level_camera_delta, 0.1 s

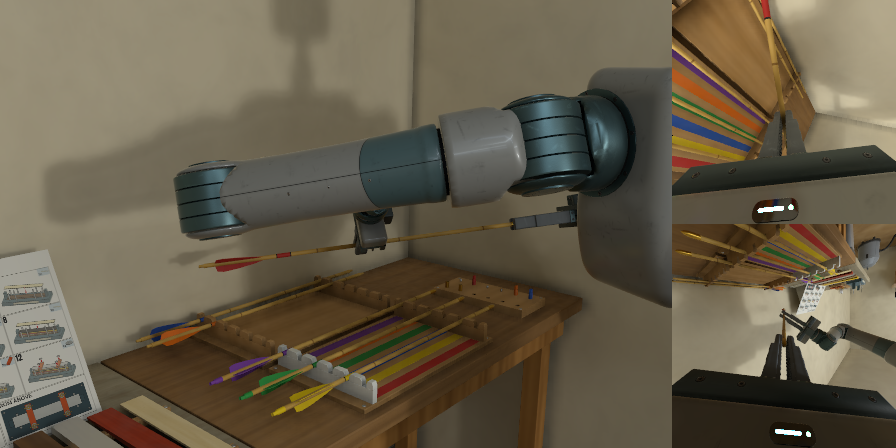R 383 333 1418, -98 10 -15, 12 -27 -96, 9. L 51 370 1372, -6 63 78, -17 -77 61, 7. Base. Camera 581, 0 23 97, 100 0 0

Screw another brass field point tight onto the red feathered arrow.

R499500500500500500515 L501500500500501499493 B500500500
